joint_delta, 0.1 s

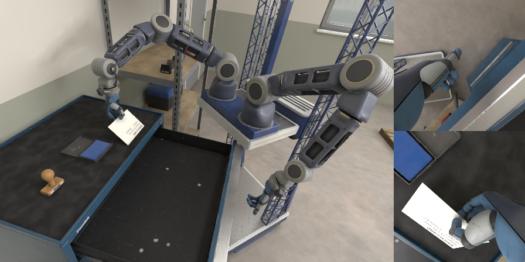R joints 32 63 58 80 134 -68 -101, 741 -93 181, -46 55 -70, 45 -54 -72, 0, tips 15 36 89, 16 45 91, 5 37 54, -9 35 48. L joints 94 55 28 127 13 18 48, 430 379 65, 65 -66 -38, 26 -27 93, 0, tips 54 -80 67, 19 -68 88, 4 -70 93, -11 -66 89. Torso joints 647. Camera 896 696 703, -46 -67 -58, -86 50 10

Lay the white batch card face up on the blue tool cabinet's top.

R499504499494498499496500t500501499i500499500m500500500r500500500 Lt500500500i500500500m500500500r500500500
